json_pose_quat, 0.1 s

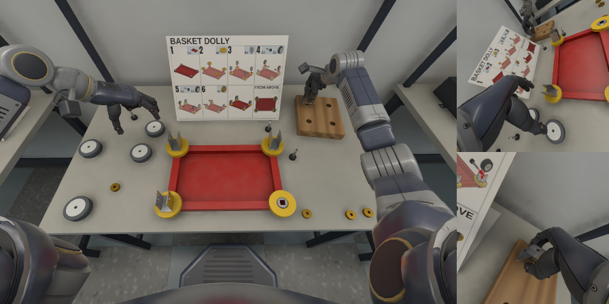R 709 -324 77, 0 0 -100, 99 -12 0, 29, tips 15 25 124, 24 69 125, 6 68 125, -10 41 57, -21 41 52. L 464 254 192, 0 0 -100, -58 82 0, 89, tips 15 5 124, 24 -99 126, 7 -99 126, -10 -40 66, -21 -39 59. Base. Head 0 57. Camera 104 0 598, 54 0 -84, 0 -100 0
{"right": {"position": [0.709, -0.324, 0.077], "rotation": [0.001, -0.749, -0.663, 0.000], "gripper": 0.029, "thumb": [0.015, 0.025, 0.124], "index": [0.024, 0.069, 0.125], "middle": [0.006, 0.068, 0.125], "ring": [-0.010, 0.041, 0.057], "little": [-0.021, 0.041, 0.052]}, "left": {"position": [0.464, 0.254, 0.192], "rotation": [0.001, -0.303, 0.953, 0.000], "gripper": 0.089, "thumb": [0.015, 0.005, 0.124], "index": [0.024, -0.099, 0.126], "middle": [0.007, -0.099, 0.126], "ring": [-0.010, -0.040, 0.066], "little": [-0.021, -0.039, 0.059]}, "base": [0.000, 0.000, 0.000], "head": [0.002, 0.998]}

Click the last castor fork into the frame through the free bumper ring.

{"right": {"position": [0.710, -0.325, 0.098], "gripper": 0.014, "thumb": [0.017, 0.043, 0.119], "index": [0.023, 0.060, 0.123], "middle": [0.006, 0.060, 0.122], "ring": [-0.011, 0.042, 0.056], "little": [-0.021, 0.041, 0.051]}, "left": {"position": [0.464, 0.255, 0.192], "index": [0.023, -0.098, 0.125], "ring": [-0.010, -0.040, 0.065]}}
